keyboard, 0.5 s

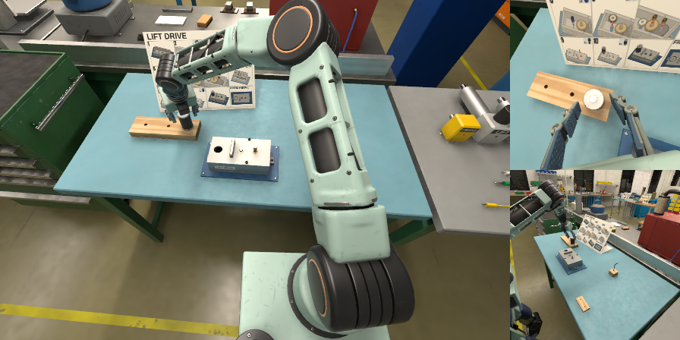R -263 583 617, -20 89 42, 90 0 43, 67. Base. Camera 692, 0 84 54, 100 0 0

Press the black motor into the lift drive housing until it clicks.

> f17
